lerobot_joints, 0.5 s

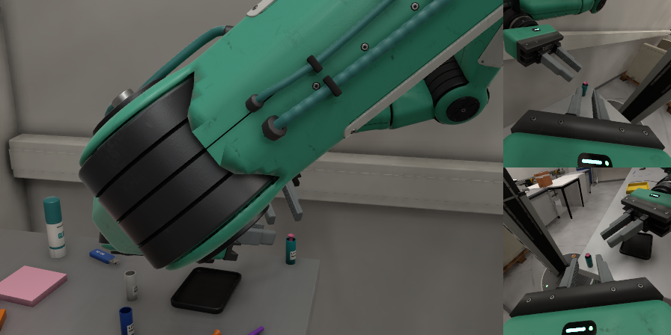R joints 22 21 -35 74 92 -99 77, 448 -95 67, -56 71 -43, 78 62 0, 34. L joints 48 24 -88 69 -44 66 -111, 455 -14 68, -53 -78 -34, -83 56 0, 20. Torso joints 857. Camera 185 693 438, 35 -87 -33, -93 -37 0
{"right_j1.pos": 21.8, "right_j2.pos": 21.3, "right_j3.pos": -34.9, "right_j4.pos": 74.0, "right_j5.pos": 92.2, "right_j6.pos": -99.2, "right_j7.pos": 76.8, "right_grip.pos": 31, "left_j1.pos": 47.8, "left_j2.pos": 24.0, "left_j3.pos": -87.8, "left_j4.pos": 68.8, "left_j5.pos": -44.1, "left_j6.pos": 65.6, "left_j7.pos": -111.4, "left_grip.pos": 18, "t1.pos": 857.4}

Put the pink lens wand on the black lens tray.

{"right_j1.pos": 20.8, "right_j2.pos": 18.9, "right_j3.pos": -36.4, "right_j4.pos": 70.2, "right_j5.pos": 90.1, "right_j6.pos": -96.9, "right_j7.pos": 74.0, "right_grip.pos": 31, "left_j1.pos": 46.9, "left_j2.pos": 21.8, "left_j3.pos": -88.1, "left_j4.pos": 68.9, "left_j5.pos": -45.1, "left_j6.pos": 63.3, "left_j7.pos": -110.5, "left_grip.pos": 18, "t1.pos": 857.5}
